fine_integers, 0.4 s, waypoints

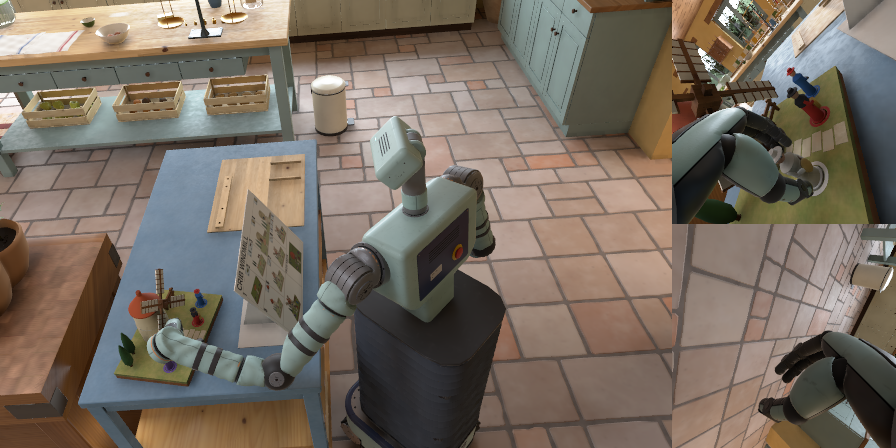R 143 -597 529, -50 -61 -61, 86 -35 -36, 30, tips 13 18 105, 17 61 105, 4 60 106. L 429 568 908, 17 -9 -98, -88 43 -19, 42, tips 13 -11 105, 18 -66 106, 4 -67 106. Base. Camera -537 829 2134, 53 -50 -68, -73 -68 -6
14262,-59713,52922,20715,16785,-12892,2995,1276,1792,10458,1736,6079,10512,369,6014,10564,42886,56837,90826,-15995,25724,-2508,4237,1260,-1148,10490,1783,-6632,10555,371,-6658,10561,0,0,0

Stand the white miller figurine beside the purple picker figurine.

14269,-59704,52930,20720,16791,-12886,2996,1283,1797,10459,1731,6002,10508,370,6016,10560,42635,56617,94136,-15995,25700,-2625,4724,1260,-948,10490,1784,-6932,10555,371,-6958,10561,-6,13,1
